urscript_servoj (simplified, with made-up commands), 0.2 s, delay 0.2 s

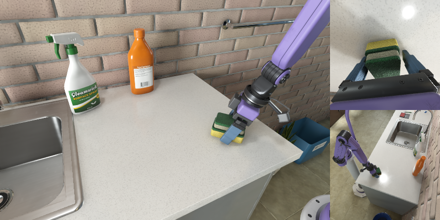R joints 64 -69 24 140 90 11 -125, 350 -50 918, 24 22 -95, -67 74 0, 90. Camera 25 329 1305, 74 -36 -57, -43 -90 2
servoj([1.1126, -1.2063, 0.4238, 2.4503, 1.5633, 0.1985, -2.1792])
rq_move(11)

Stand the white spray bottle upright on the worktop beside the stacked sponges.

servoj([0.8839, -0.8757, 0.2051, 2.5772, 1.1285, 0.2508, -1.8323])
